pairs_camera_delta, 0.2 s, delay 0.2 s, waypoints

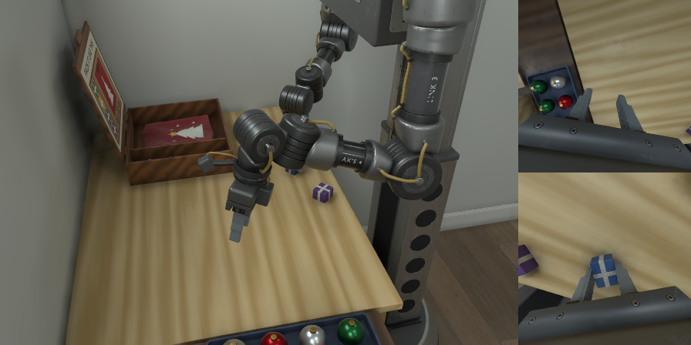R 104 -23 1451, 2 81 58, -74 -38 56, 36. L -38 108 980, -18 83 53, 27 -48 84, 44. Base. Camera 1610, -2 -81 -58

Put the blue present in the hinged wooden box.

R: position x=-1 y=-3 z=-2 rotation rx=+0.2 ry=-0.1 rz=+0.0 grip=-3 | L: position x=+0 y=+0 z=+0 rotation rx=+0.1 ry=+0.4 rz=+0.7 | base forward=+0 left=+0 turn_left=+0.1
